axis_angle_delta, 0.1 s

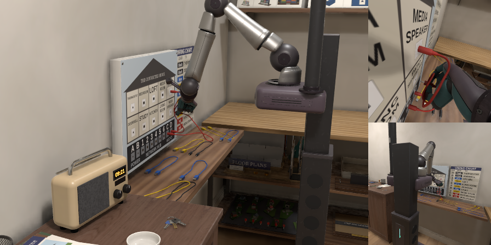R 537 -66 191, 43 -15 -89, -4 -99 15, 1, tips 17 35 106, 19 56 108, 7 45 62, -10 43 56, -22 42 50. Base. Camera -117 1757 624, 32 -92 -24, -94 -33 1

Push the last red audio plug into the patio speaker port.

position: 0.2 0.0 -0.1; rotation: 0.01 0.07 -1.00 0.3; gripper: 0.0; thumb: 0.1 1.0 -0.5; index: 0.2 -1.0 -0.6; middle: 0.0 0.0 0.0; ring: 0.0 0.0 0.0; little: 0.0 0.0 0.0
base: 0.0 0.0 0.0
